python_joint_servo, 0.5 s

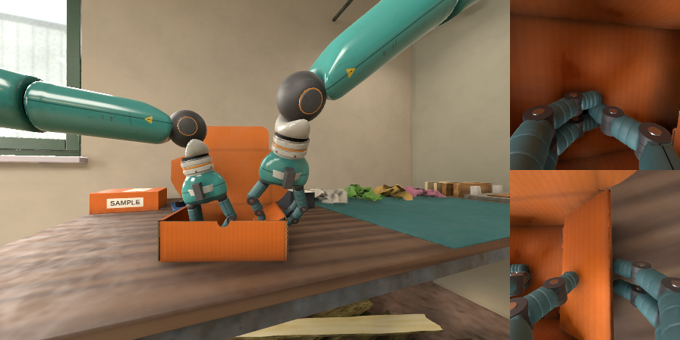R joints 147 49 -120 115 -104 47 10, 544 -39 65, 47 12 -88, 7 -99 -10, 33, tips 0 -25 145, 12 25 146, -12 25 146. L joints 106 59 -75 103 -93 70 -21, 544 78 16, 15 -23 -96, -1 -97 23, 0, tips 0 2 142, 12 -2 144, -12 1 143. Torso joints 367. Base. Head 0 0. Camera 181 0 162, 100 0 0, 0 -100 0
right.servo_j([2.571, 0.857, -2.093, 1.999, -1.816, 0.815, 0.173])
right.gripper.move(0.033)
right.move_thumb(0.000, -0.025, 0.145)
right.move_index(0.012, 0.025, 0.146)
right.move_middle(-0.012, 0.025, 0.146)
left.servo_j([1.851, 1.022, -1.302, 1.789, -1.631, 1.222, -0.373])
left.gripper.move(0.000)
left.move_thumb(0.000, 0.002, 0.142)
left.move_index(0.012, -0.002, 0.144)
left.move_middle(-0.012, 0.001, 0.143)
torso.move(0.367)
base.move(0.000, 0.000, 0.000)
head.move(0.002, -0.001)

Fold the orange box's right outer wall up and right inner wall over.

right.servo_j([2.536, 0.800, -2.096, 2.004, -1.916, 0.893, 0.290])
right.gripper.move(0.017)
right.move_thumb(0.000, -0.017, 0.143)
right.move_index(0.012, 0.015, 0.144)
right.move_middle(-0.012, 0.017, 0.145)
left.servo_j([1.836, 1.008, -1.321, 1.780, -1.652, 1.213, -0.367])
left.move_thumb(0.000, -0.015, 0.133)
left.move_index(0.012, 0.010, 0.138)
left.move_middle(-0.012, 0.013, 0.138)
torso.move(0.365)
